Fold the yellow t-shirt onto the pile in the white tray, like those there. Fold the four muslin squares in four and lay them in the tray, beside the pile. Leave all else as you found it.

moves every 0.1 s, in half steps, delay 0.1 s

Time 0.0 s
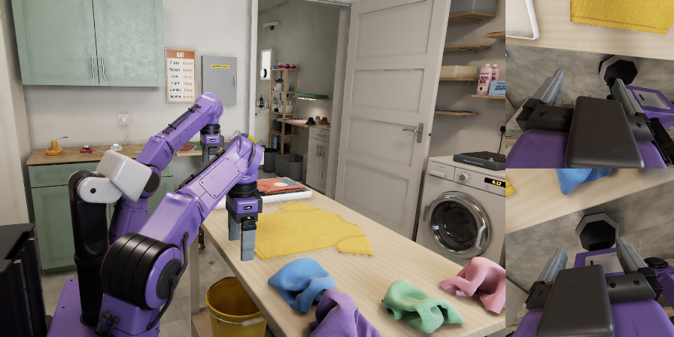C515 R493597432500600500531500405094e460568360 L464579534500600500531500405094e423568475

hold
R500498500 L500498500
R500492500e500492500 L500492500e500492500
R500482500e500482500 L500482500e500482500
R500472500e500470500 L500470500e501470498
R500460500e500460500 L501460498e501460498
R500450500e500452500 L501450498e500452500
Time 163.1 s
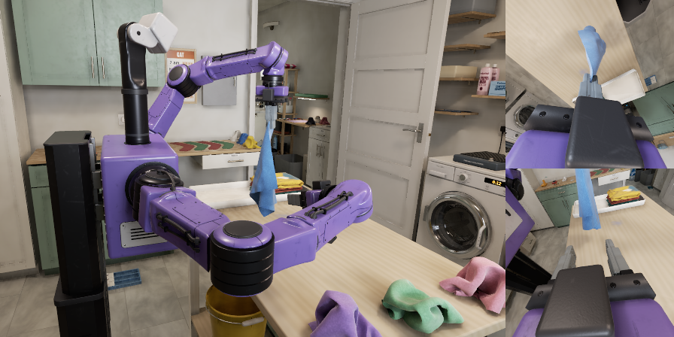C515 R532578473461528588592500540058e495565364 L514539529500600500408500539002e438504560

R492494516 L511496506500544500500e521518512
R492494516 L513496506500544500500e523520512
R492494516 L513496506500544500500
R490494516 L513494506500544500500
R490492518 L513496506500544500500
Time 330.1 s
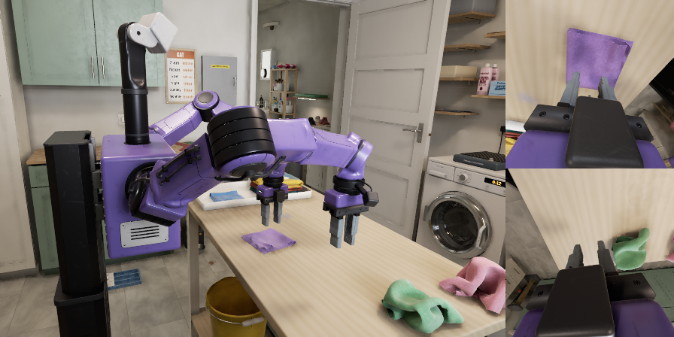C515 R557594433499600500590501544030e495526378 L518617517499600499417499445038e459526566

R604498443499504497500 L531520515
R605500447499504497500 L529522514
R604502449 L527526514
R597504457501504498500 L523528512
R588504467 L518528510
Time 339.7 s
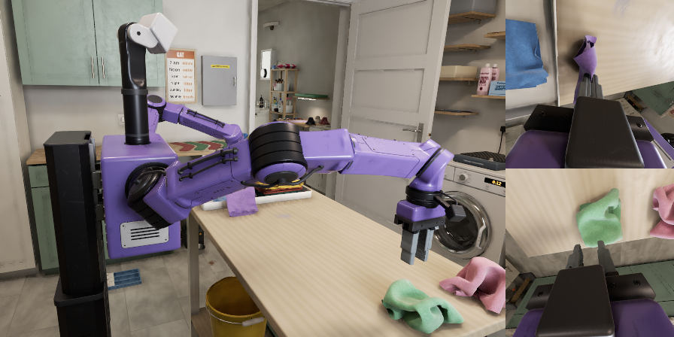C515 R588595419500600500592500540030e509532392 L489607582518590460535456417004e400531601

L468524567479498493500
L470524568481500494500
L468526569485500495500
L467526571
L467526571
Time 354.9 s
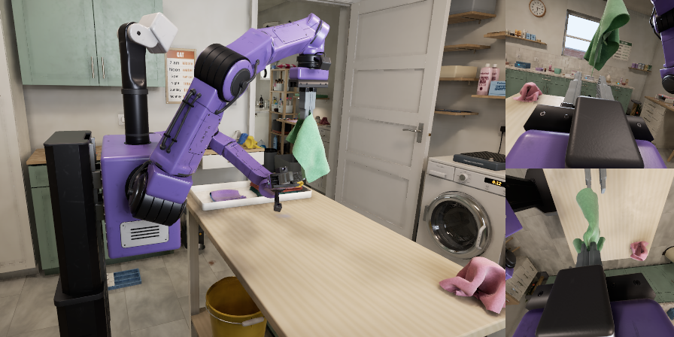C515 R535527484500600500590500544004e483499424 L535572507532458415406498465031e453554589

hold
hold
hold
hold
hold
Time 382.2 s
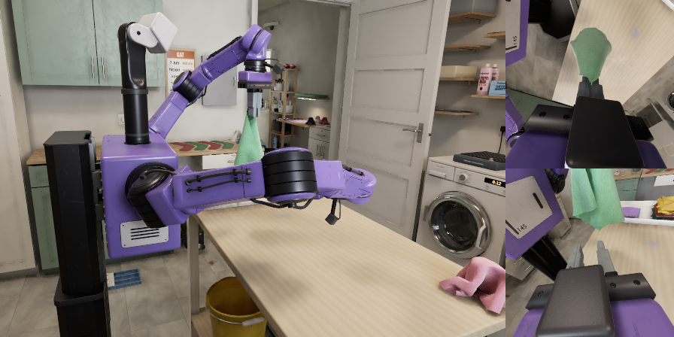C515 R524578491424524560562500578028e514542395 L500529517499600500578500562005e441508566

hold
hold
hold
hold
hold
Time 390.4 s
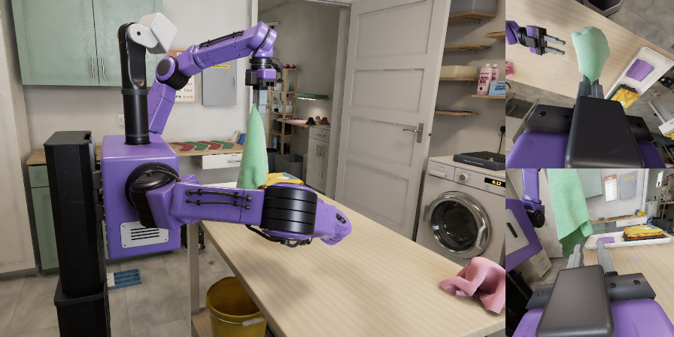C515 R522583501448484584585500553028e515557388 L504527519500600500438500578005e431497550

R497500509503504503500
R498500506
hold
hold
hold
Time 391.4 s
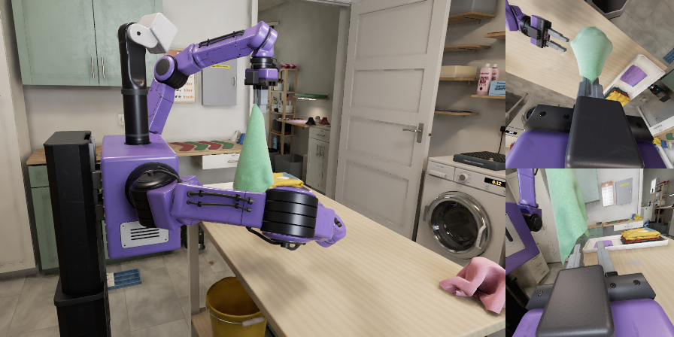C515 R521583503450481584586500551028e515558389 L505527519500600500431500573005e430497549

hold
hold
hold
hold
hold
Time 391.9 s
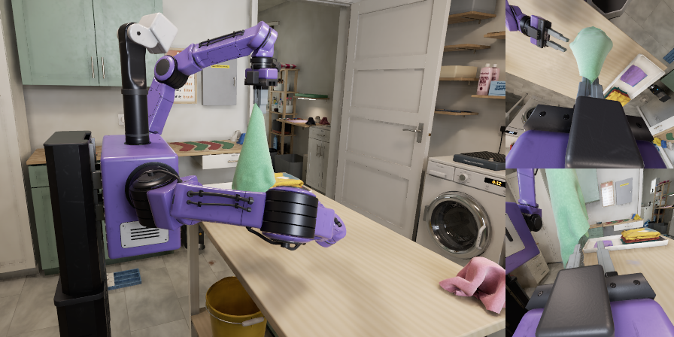C515 R521583503450481584586500551028e515558389 L505527519500600500431500573005e430497549

hold
hold
hold
hold
hold
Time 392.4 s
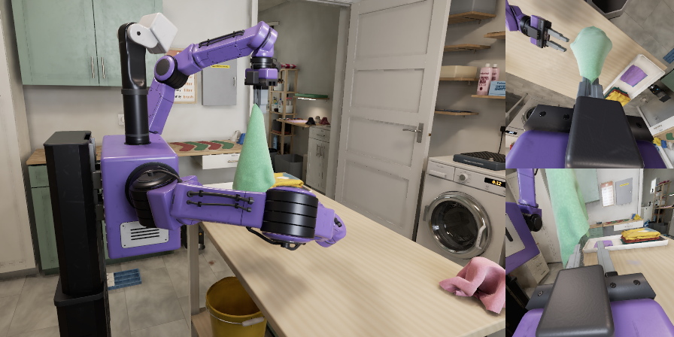C515 R521583503450481584586500551028e515558389 L505527519500600500431500573005e430497549

hold
hold
hold
hold
hold
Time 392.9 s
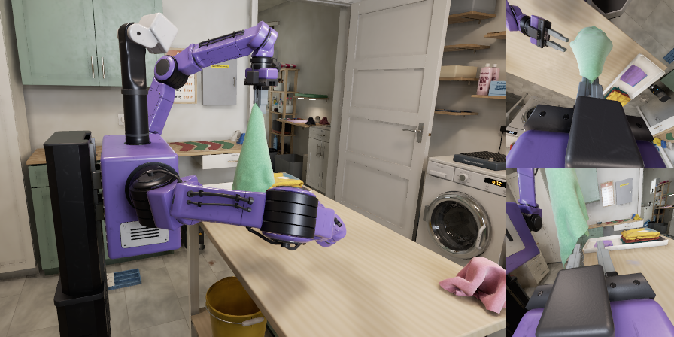C515 R521583503450481584586500551028e515558389 L505527519500600500431500573005e430497549

hold
hold
hold
hold
hold
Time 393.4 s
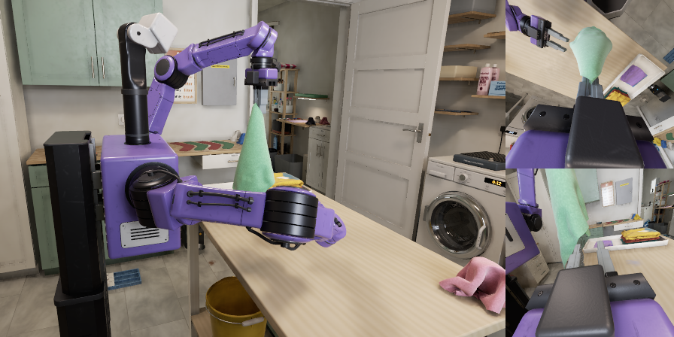C515 R521583503450481584586500551028e515558389 L505527519500600500431500573005e430497549

hold
hold
hold
hold
hold
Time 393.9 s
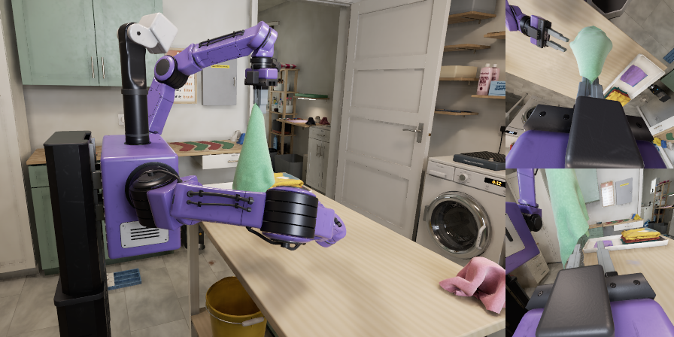C515 R521583503450481584586500551028e515558389 L505527519500600500431500573005e430497549

hold
hold
hold
hold
hold
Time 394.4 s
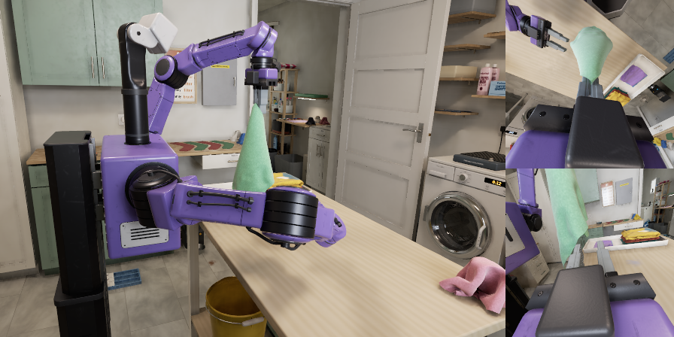C515 R521583503450481584586500551028e515558389 L505527519500600500431500573005e430497549

hold
hold
hold
hold
hold
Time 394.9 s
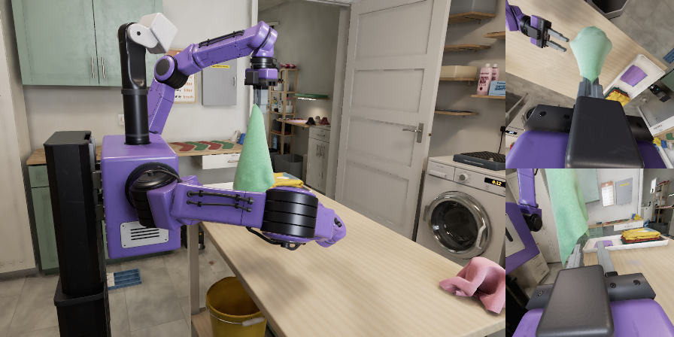C515 R521583503450481584586500551028e515558389 L505527519500600500431500573005e430497549

hold
hold
hold
hold
hold
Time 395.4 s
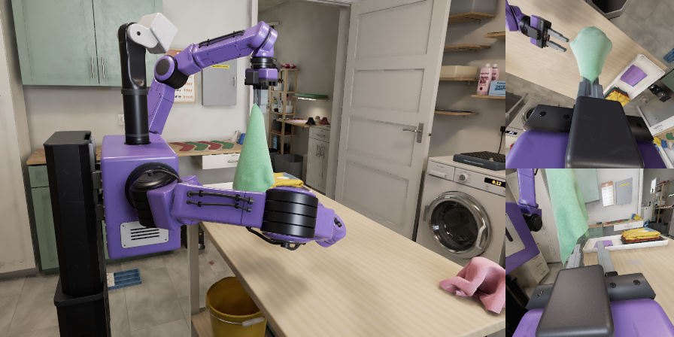C515 R521583503450481584586500551028e515558389 L505527519500600500431500573005e430497549

hold
hold
hold
hold
hold
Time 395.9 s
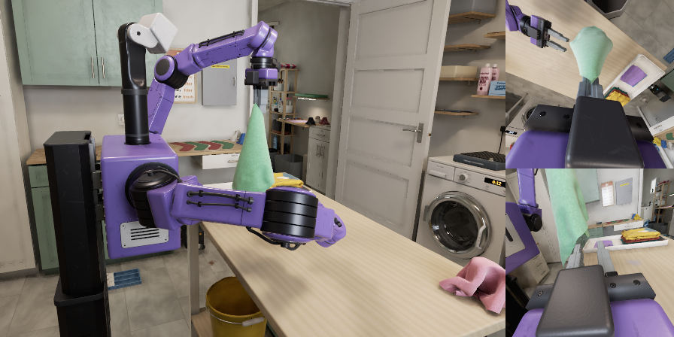C515 R521583503450481584586500551028e515558389 L505527519500600500431500573005e430497549

hold
hold
hold
hold
hold
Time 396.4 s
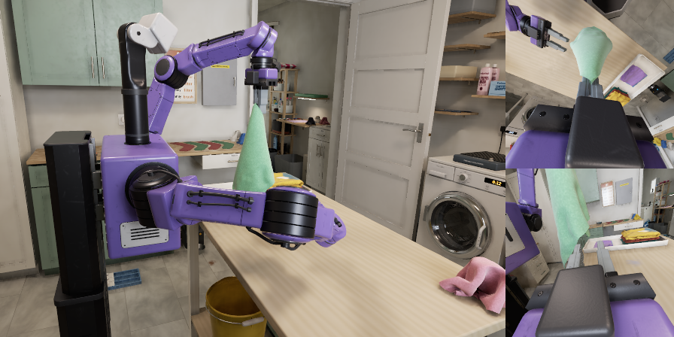C515 R521583503450481584586500551028e515558389 L505527519500600500431500573005e430497549

hold
hold
hold
hold
hold
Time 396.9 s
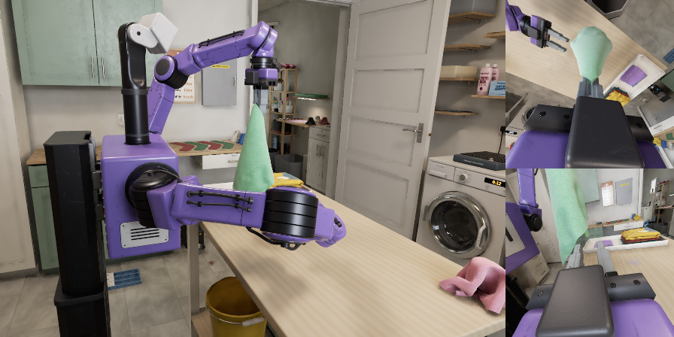C515 R521583503450481584586500551028e515558389 L505527519500600500431500573005e430497549

hold
hold
R496500507502498501500
R490502516504494501500
R481502530506490502500
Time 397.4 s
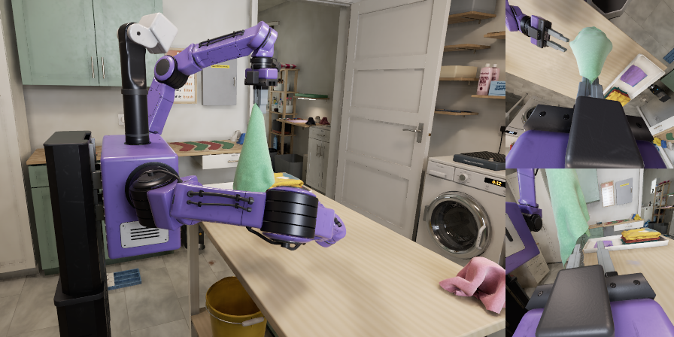C515 R521583503449481584586500551028e515558389 L505527519500600500431500573005e430497549

R476504538505488504497
R472502545505490504500
R469500547505492504500 L499500502
R469494547
R467492546502496501500
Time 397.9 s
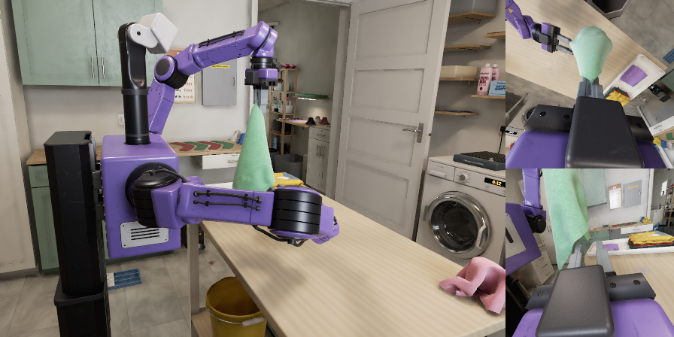C515 R515584512444476579582500558025e519560398 L505527519500600500431500573005e430497549

R465488545
R466484543
R468484538
R474484533
R478486526
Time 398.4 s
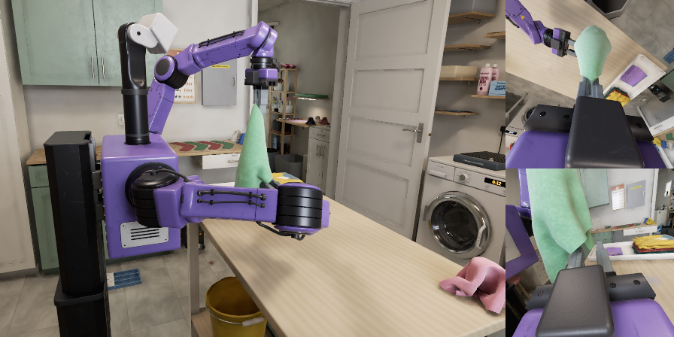C515 R509581520443476579581500559025e520560403 L505527519500600500431500572005e430497549

R485488520
R490492511
hold
hold
hold
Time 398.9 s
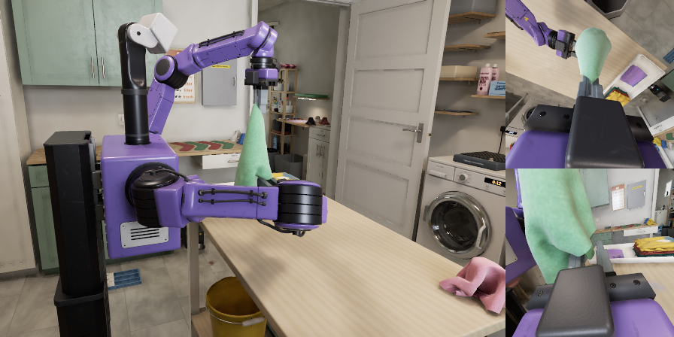C515 R507579523443476579581500559025e521559405 L504527519500600500431500573005e430497549

hold
hold
hold
hold
hold
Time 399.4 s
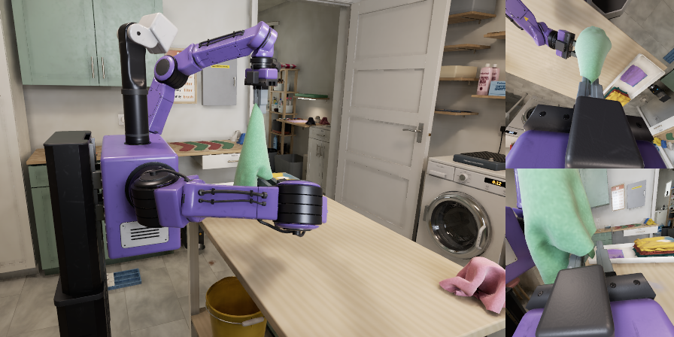C515 R507579523443476579581500558025e521559405 L505527519500600500431500573005e430497549

hold
hold
hold
hold
hold
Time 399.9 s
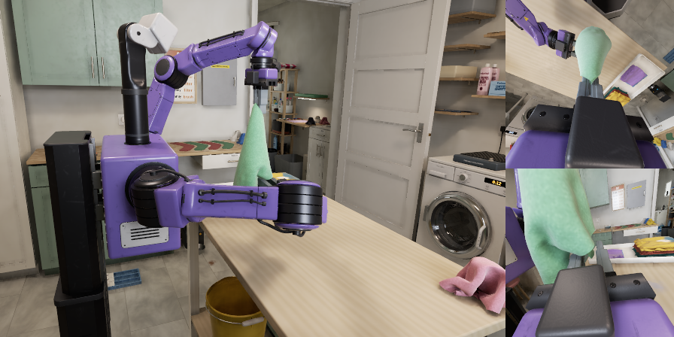C515 R507579523443476579581500558025e521559405 L505527519500600500431500573005e430497549

hold
hold
hold
hold
hold
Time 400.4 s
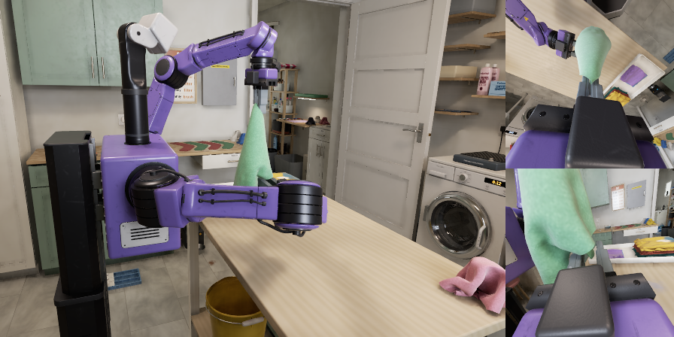C515 R507579523443476579581500558025e521559405 L505527519500600500431500573005e430497549

hold
hold
hold
hold
hold
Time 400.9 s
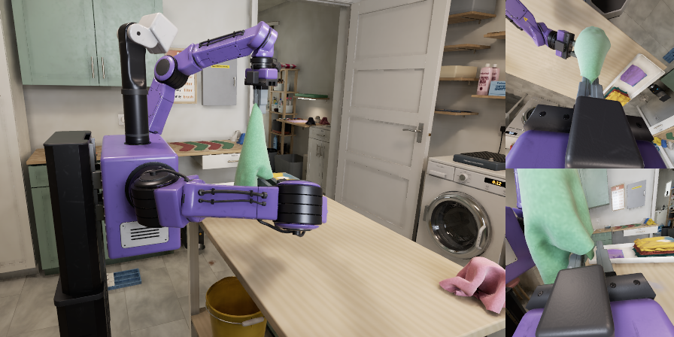C515 R507579523443476579581500558025e521559405 L505527519500600500431500573005e430497549

hold
hold
hold
hold
hold
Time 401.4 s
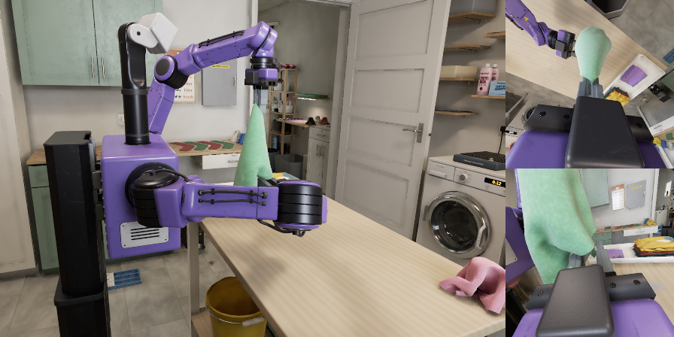C515 R507579523443476579581500558025e521559405 L505527519500600500431500573005e430497549

hold
hold
hold
hold
hold
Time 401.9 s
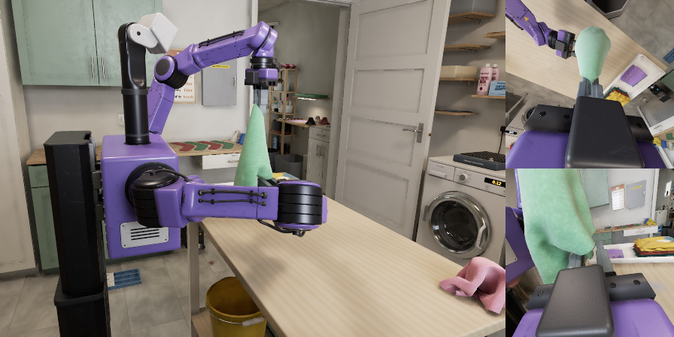C515 R507579523443476579581500558025e521559405 L505527519500600500431500573005e430497549

hold
R499500502
R496502507
R492502510499502502475e502498511
R492502510
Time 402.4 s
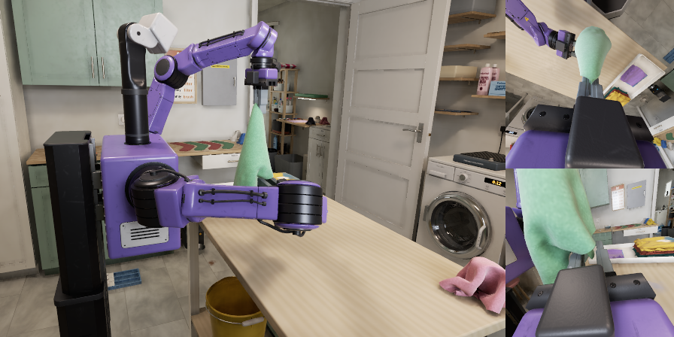C515 R506580524443476579581500558011e521559405 L505527519500600500431500573005e430497549

hold
hold
hold
hold
hold
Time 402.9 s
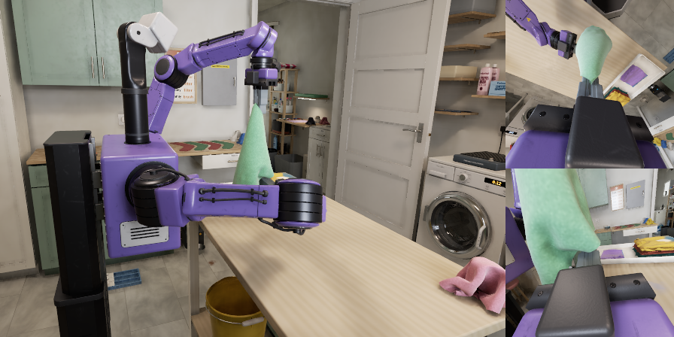C515 R506580525444476579582500558002e521559406 L505527519500600500431500573005e430496550

hold
hold
hold
hold
hold
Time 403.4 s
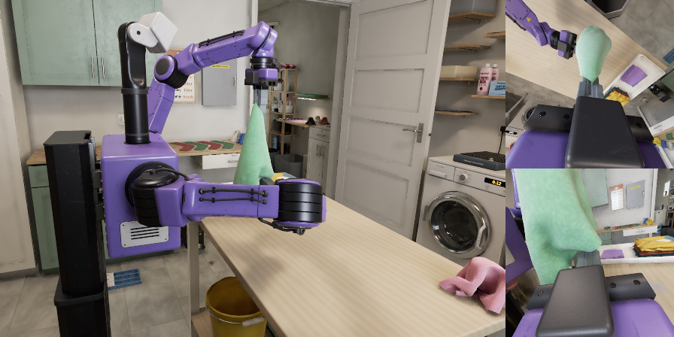C515 R506580525444476579582500558002e521559406 L505527519500600500431500573005e430496550

hold
hold
hold
hold
hold
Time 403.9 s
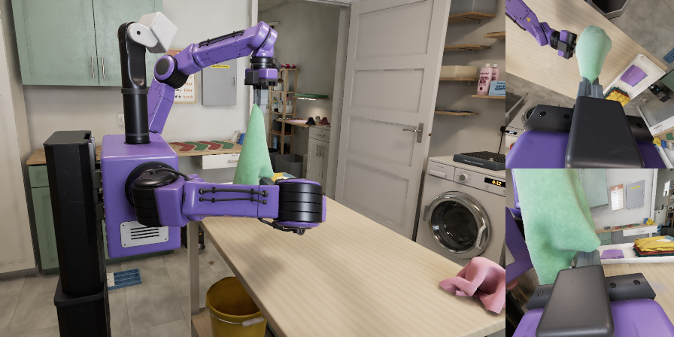C515 R506580525444476579582500558002e521559406 L504527519500600500431500573005e430496550

hold
hold
hold
hold
hold
